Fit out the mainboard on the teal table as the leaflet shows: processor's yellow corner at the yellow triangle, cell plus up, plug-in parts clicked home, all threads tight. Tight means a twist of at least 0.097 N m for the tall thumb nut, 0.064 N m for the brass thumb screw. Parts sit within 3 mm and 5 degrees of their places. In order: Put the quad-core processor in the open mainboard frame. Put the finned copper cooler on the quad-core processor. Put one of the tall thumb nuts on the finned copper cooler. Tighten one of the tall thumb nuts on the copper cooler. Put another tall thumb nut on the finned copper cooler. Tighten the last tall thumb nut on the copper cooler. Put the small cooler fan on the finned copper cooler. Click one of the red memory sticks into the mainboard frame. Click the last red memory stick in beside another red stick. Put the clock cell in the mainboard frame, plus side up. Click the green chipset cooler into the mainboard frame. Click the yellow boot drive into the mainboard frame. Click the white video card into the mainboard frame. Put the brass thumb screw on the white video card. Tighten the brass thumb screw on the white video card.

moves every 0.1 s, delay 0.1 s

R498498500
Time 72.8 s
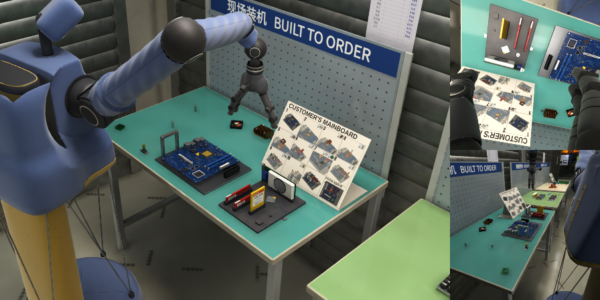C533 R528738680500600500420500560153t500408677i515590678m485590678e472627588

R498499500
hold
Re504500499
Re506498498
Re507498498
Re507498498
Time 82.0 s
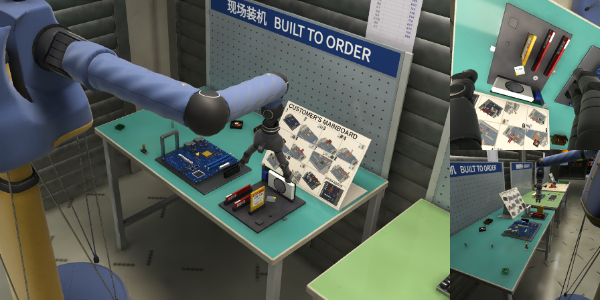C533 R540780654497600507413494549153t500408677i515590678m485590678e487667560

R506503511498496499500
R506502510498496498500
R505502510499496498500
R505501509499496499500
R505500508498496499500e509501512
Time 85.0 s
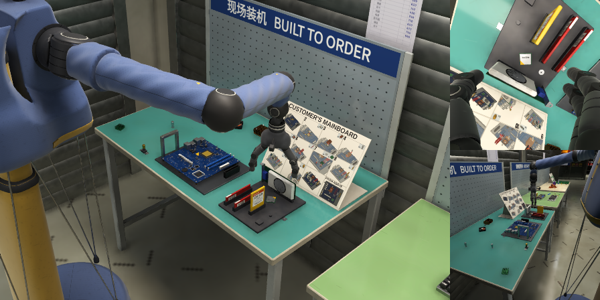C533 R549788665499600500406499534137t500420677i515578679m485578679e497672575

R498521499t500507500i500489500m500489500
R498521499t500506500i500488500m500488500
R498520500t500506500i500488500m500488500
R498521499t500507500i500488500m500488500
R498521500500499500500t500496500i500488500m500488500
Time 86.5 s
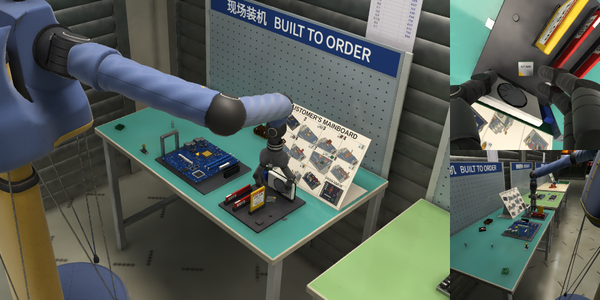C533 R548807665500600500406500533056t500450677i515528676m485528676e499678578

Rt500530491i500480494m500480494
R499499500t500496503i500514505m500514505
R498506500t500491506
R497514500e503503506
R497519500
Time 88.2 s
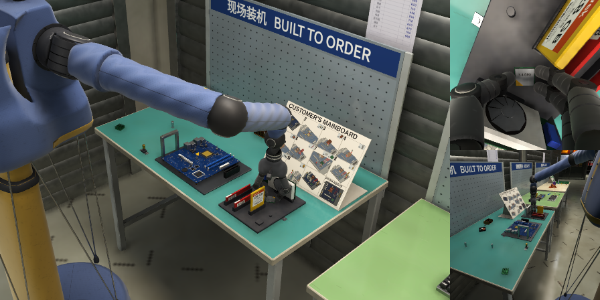C533 R548818665500600500406500533030t500473677i515524678m485526678e501681581

Rt500505500i500496500m500496500
Rt500505500i500496500m500496500
Rt500505500i500496500m500496500
Rt500505500i500496500m500496500
R499498500t500505500i500495500m500501500
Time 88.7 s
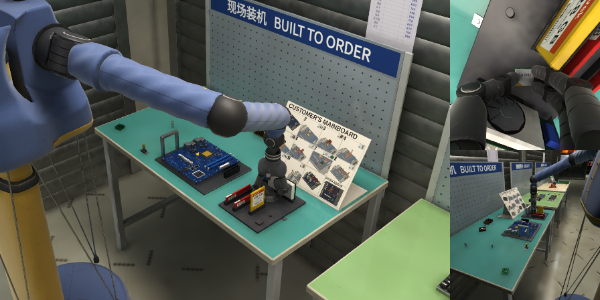C533 R547818665501600500406501533018t500480677i515519678m485521678e500680581

Rt500501500i500499500m500499500
Rt500504498i500497499m500497499
Rt500507496i500494497m500494498
Rt500509496i500493497m500493498
hold
R498497500
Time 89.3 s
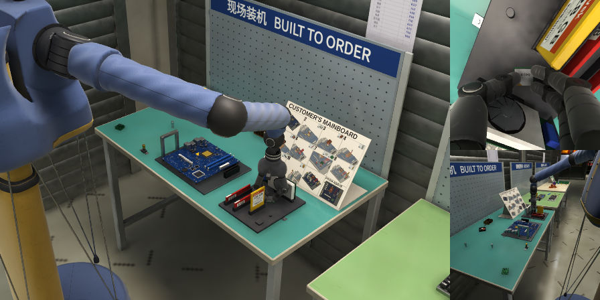C533 R547818665500600500406501533016t500482676i515519678m485520678e500680581

R498489500
R498479501
R491471505500494499500
R482468510500486500500
R468471517500475500500
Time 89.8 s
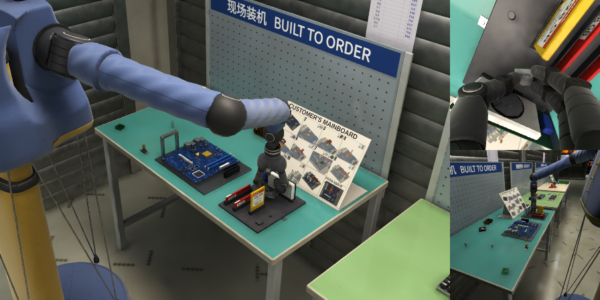C533 R546811665501600500405501530015t500482676i515519678m485519678e499678579

R457478524500466500500
R451484530500460500500
R450489533500458500500e508501515
R451493535499457500500
R454495537500457501500
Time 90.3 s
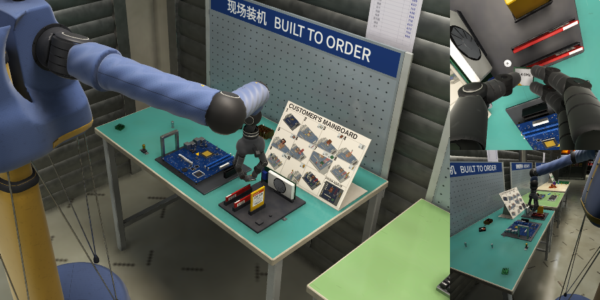C533 R525801679502600501405502468015t500482676i515519678m485519678e500677580

R456498539500457501500
R460500541500457500500
R464501544500458500500
R465502548500457501500e517510548
R469504550500458501500
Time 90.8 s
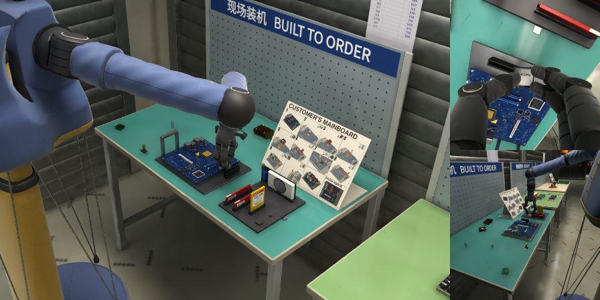C533 R503800700501600501457501410015t500482676i515519678m485519678e508682597

R472505552500458500500
R474507552500458500500
R476509553501459500500e508512557
R480510549501464500500e508498555
R484510541501470500500e505496549
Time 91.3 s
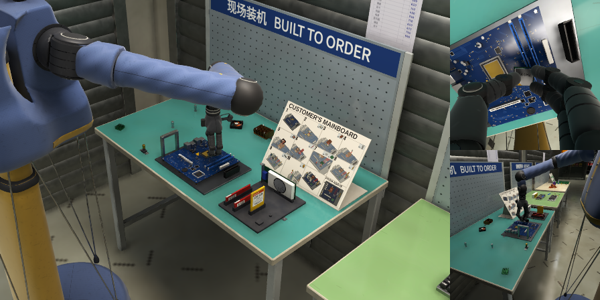C533 R489804728499600500534501406015t500482676i515519678m485519678e515688628

R489510529501478499500e502501533
R492510519501485500500e500506519
R496506509501493500500
hold
hold
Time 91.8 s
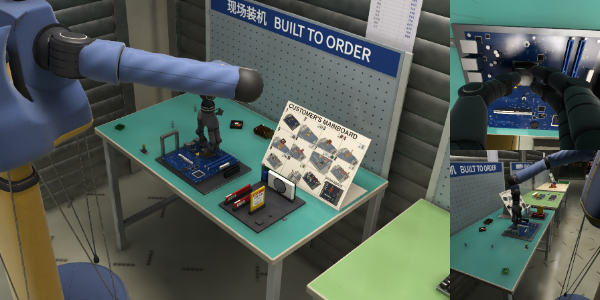C533 R484810743499600500566501424015t500482676i515519678m485519678e517689646

hold
hold
R499500499
R499502497
R499502496
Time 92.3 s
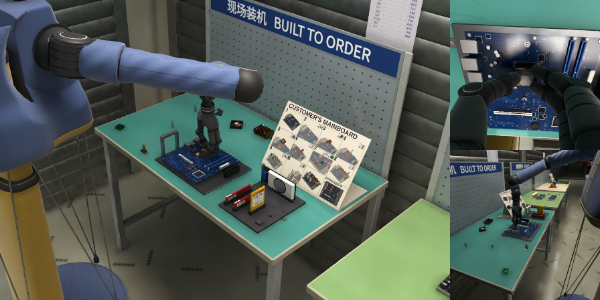C533 R484811743499600501565501424015t500482676i515519678m485519678e517689646

R498502498500499499500
R498503499
R498504500
R499503500
R499503500
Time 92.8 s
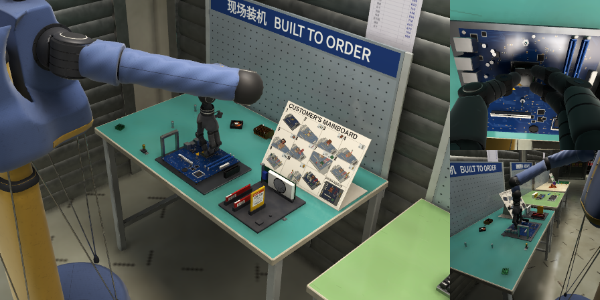C533 R484813742499600501566501425015t500482676i515519678m485519678e516690645

R499503499
R499498500
R498497499
hold
hold
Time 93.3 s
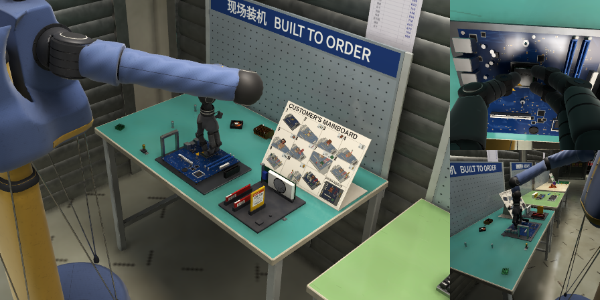C533 R484814742500600501566501425015t500482676i515519678m485519678e516690646

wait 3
R498499499t500506497i500495498m500497498
Rt500498499i500502499m500502499
Rt500491500i500507500m500507500
Rt500490501i500509501m500508501
Ri500507501m500507501
hold
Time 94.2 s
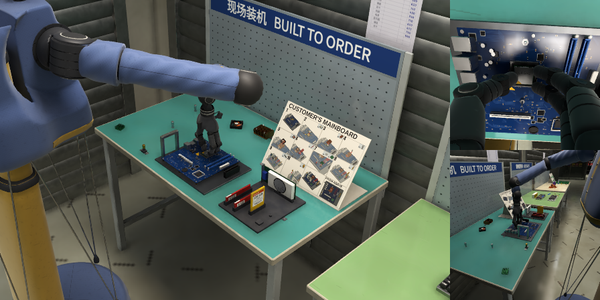C533 R484814741499600501566501425027t500475676i515524678m485524678e516690645

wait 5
R499499500
R499499501
hold
R499498500
hold
Rt500499500i500501500m500501500
R504493504500504500500t500490500i500510500m500509500
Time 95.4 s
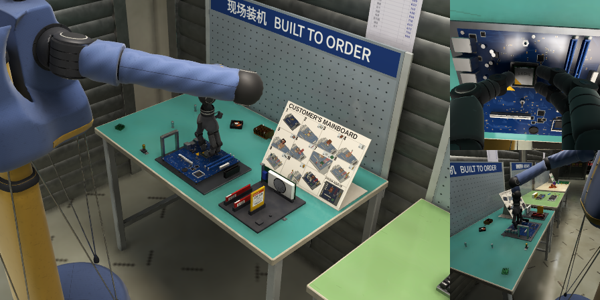C533 R484814742499600501566501425034t500472677i515527678m485528678e516690645

R511486510500508500500t500482500i500518500m500517500
R522484519500515500500t500482500i500518500m500518500
R533487527500523500500
R541491533499528500500
R546493538499531500500
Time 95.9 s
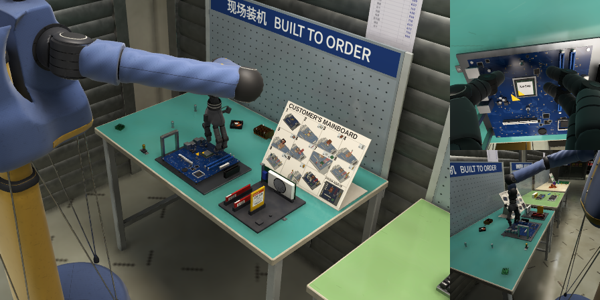C533 R494809749499600501548501412070t500453677i515545678m485545678e517689649

R548495540500533500500e498501531
R547497539500533499500e498493536
R548497539500533499500e497490541
R549497540500533499500e494498542
R548498538500532499500e492504544
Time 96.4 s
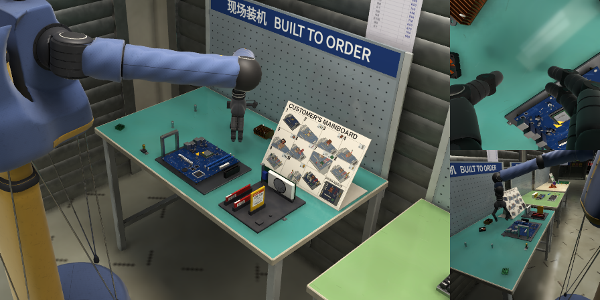C533 R520807769498600500490500401074t500451677i515547678m485547678e516686667

R547500537500532498500
R542500534500529498500
R536500529500525498500
R526500522500519498500
R518500516500513498500e488503529
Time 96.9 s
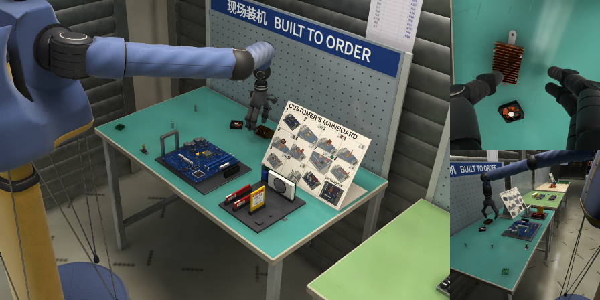C533 R544807788498600500439499421074t500451677i515547678m485547678e510689690

R510499509500507498500e492499521
hold
hold
R499498499
R499499500
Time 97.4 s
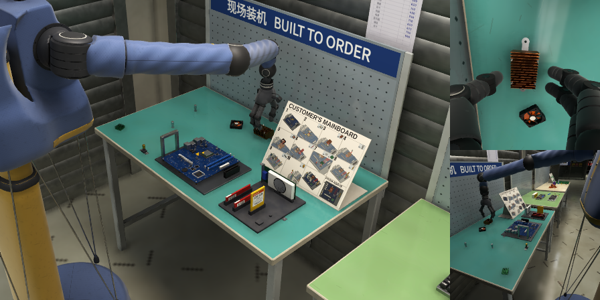C533 R549808793500600500429500429074t500451677i515547678m485547678e508688697

R499505501
R498513502
R497518502
R498519501501501499500
R498516500
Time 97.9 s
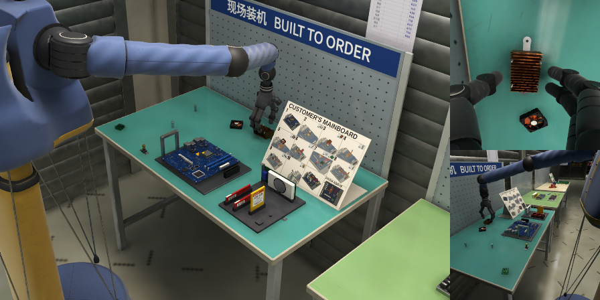C533 R549813793500600500429500429074t500451677i515547678m485547678e506691700

R498511499
R498506499
R498502500
hold
hold
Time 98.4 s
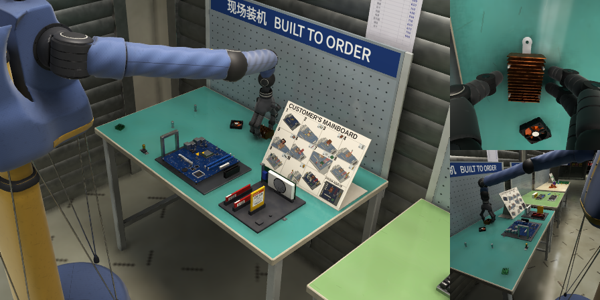C533 R549819793501600501429501430074t500451677i515547678m485547678e505695700

R498497500499499500500t500502500i500498500m500498500
Rt500505500i500495500m500495500
R498497500
Rt500505500i500495500m500495500
Rt500505500i500495500m500495500
